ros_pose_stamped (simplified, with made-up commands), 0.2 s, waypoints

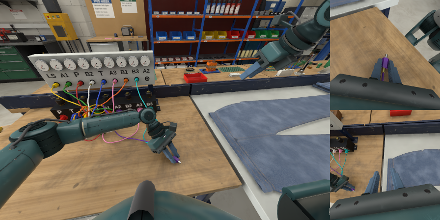R 459 -372 301, 51 13 -85, 25 -97 1, 32. L 334 -85 16, -49 -46 -74, -68 73 0, 18. Base. Camera 114 -12 456, 77 -11 -63, -15 -99 0
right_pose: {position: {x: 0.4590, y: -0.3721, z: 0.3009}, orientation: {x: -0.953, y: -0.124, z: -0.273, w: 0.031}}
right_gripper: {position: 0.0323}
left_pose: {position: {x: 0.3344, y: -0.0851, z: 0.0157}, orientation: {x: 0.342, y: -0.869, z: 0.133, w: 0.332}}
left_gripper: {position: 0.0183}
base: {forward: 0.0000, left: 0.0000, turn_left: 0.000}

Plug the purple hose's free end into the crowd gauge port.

right_pose: {position: {x: 0.4592, y: -0.3723, z: 0.3009}, orientation: {x: -0.953, y: -0.124, z: -0.273, w: 0.031}}
left_pose: {position: {x: 0.3365, y: -0.0864, z: 0.0303}, orientation: {x: 0.348, y: -0.868, z: 0.137, w: 0.328}}
left_gripper: {position: 0.0003}
base: {forward: -0.0002, left: 0.0000, turn_left: 0.000}
